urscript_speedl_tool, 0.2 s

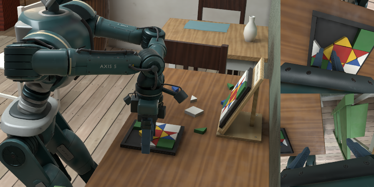R 33 598 1042, 0 100 0, -9 0 -100, 110. L 55 782 1377, -1 100 0, 25 0 97, 24. Base. Camera 818, 1 41 91, 100 -2 0

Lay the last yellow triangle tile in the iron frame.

speedl(in_tool([0.000, 0.000, 0.000, 0.00, 0.00, 0.00]), a=5) # right
rq_move(0) # right
speedl(in_tool([0.000, 0.000, 0.000, 0.00, 0.00, 0.00]), a=5) # left
rq_move(165) # left
set_base([0.000, 0.000, 0.00])
